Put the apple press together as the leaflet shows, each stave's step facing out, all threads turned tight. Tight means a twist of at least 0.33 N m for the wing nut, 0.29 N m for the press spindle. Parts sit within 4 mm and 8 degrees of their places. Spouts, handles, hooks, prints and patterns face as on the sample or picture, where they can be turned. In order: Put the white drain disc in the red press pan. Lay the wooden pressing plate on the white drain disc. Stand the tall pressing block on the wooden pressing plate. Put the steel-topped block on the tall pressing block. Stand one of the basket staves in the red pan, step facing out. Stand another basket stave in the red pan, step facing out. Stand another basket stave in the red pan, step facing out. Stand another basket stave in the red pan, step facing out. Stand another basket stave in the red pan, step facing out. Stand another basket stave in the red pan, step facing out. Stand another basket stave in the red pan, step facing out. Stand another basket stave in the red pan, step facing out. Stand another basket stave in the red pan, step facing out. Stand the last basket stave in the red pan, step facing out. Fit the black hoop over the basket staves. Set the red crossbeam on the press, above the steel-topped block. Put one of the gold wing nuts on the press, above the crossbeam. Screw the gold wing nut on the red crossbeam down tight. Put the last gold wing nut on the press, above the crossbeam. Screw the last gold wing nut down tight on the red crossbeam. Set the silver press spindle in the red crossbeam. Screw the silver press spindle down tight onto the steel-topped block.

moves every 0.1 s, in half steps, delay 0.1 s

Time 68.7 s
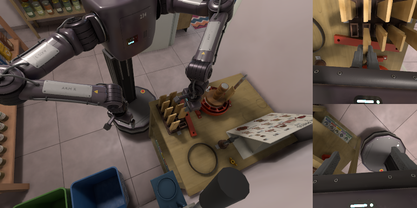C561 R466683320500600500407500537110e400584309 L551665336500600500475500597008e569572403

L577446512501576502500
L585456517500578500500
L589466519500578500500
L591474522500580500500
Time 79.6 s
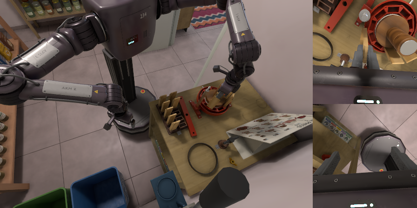C561 R466683320500600500407500537110e400584309 L594652349499600500557501582008e579566420

L566506514499418498500e501520487
L563516516500420500500
L553528516500426500500
L538536514500434500500
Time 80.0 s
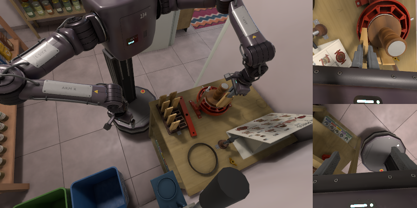C561 R466683320500600500407500537110e400583309 L609654351500600499498501600008e580569419

L519536511500456500500
L506530506500478500500
L499514503499492498500
hold
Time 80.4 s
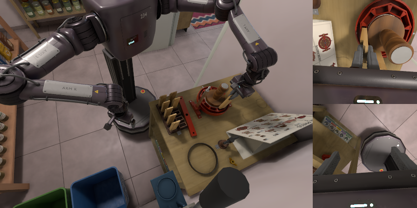C561 R466683320500600500407500537110e400583310 L615662353500600500463500593008e581576418

hold
hold
L499500503
L498504501
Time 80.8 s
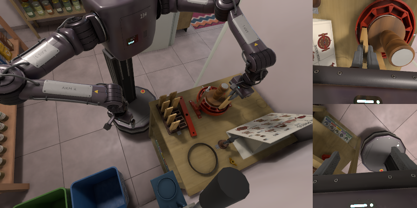C561 R466683320500600500407500537110e400583310 L615662353500600499462501593008e581576418

L497508502501500502500
L497510502
L497510502500502500500
L497510502
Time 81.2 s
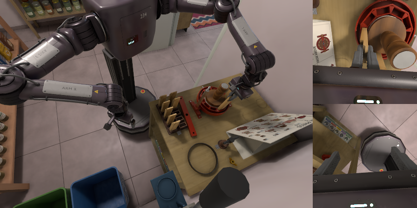C561 R466683320500600500407500537110e400583310 L614664352500600500463500593008e581577417

L498510504
L498510504
L498510504
L498510504
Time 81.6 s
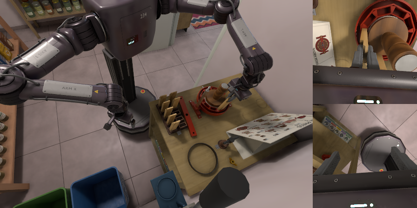C561 R466683320500600500407500537110e400583309 L614667352500600500463500593008e581578417

L498510504
L499508503
L499508503501500502500
L498508504
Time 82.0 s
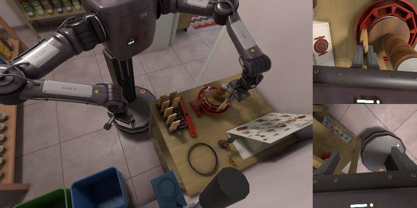C561 R466683320500600500407500537110e400583309 L614669352500600500463500593008e581580417

hold
hold
hold
L499500503500500500500
hold
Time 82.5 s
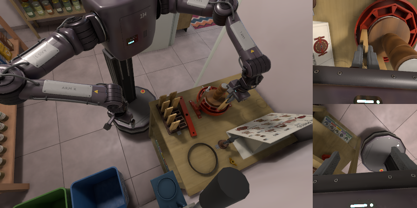C561 R466683320500600500407500537110e400583309 L614669352500600500463500593008e581580416

hold
hold
L498498504
hold
L499498503
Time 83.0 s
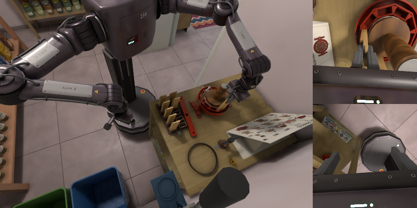C561 R466683320500600500407500537110e400583309 L614669352500600500463500593008e581580416

hold
L498498504500500500514
hold
hold
hold
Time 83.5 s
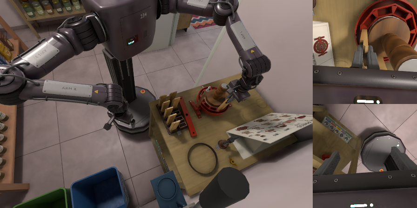C561 R466683320500600500407500537110e400583309 L614669352500600500463500593008e581580416

hold
hold
L499496503
L498480504
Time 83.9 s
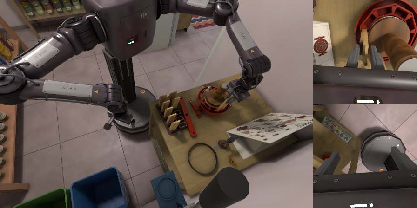C561 R466683320500600500407500537110e400583310 L614669352500600500463500593022e581580416

L496464505500502500500
L493456504500514500500
L487454501498530501503
L467460497498552501500
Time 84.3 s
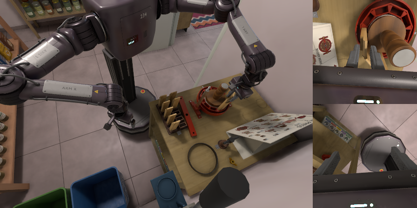C561 R466683320500600500407500537110e400583309 L614661352500600500470500596022e581576417

L446466494500568500500
L435474492500576500500
L432482491500578500500
L431488490500578500500
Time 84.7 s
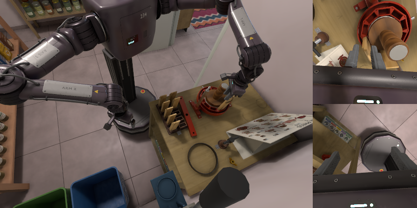C561 R466683320500600500407500537110e400583309 L602655350500600500522500598025e580569420

L430492491500576500500e486474493
L429494494500576500500e485474491
L430494495500576500500e486478493
L430494498498578501500e487480492
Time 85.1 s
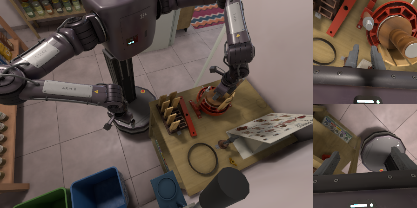C561 R466683320500600500407500537110e400584309 L587653348500600500573500569025e578564420

L429498501498578501500e487480492
L429500505500576500500
L430502510500576500500
L432504513498578501500
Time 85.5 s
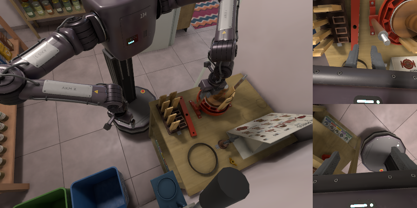C561 R466683320500600500407500537110e400583309 L573653347500600500597500523025e575558419

L432508516499578503500
L434512519500576500500
L435516521500576500500
L436520522500576500500e483486489
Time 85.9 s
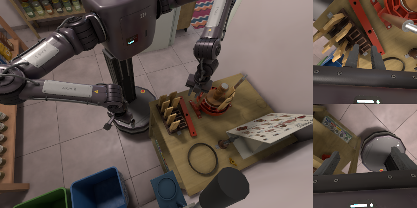C561 R466683320500600500407500537110e400583309 L556656351500600500591500458025e573555418

L440524525500576500500
L446530523500574500500
L455536519498568501500
L474536512498546501500
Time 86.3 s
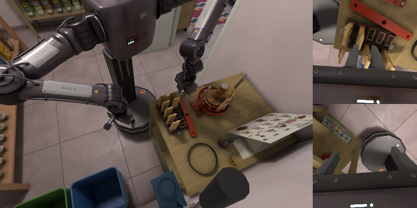C561 R466683320500600500407500537110e400583309 L543662355500600500553500415025e569553416

L490530507501524502500
L498516504501510502500
hold
hold
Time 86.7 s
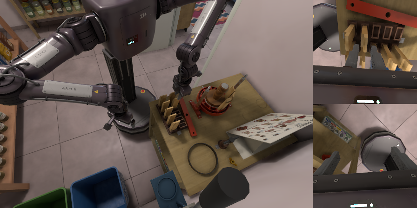C561 R466683320500600500407500537110e400583309 L541667356499600500537500407025e568555413

hold
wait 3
L502500503
hold
hold
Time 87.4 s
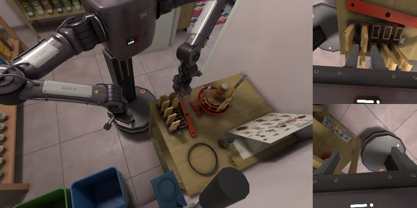C561 R466683320500600500407500537110e400583309 L541667356499600500537500407025e569555413

L499498503
L499510503499500498500
L500530500499502498500
L500544500
